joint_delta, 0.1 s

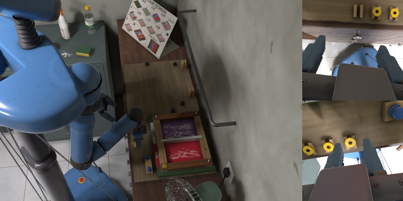R joints 5 -20 127 -1 -107 32, 303 -237 72, 0 -1 -100, -61 -79 1, 38. L joints -45 -22 128 0 -71 0, 320 -24 107, 40 -40 -82, -71 -70 -1, 94. Torso joints 827. Base. Camera -308 -947 1547, 45 45 -77, 71 -71 0

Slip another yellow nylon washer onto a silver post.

R474491500507506534500 L500500500500500500500 B500500500
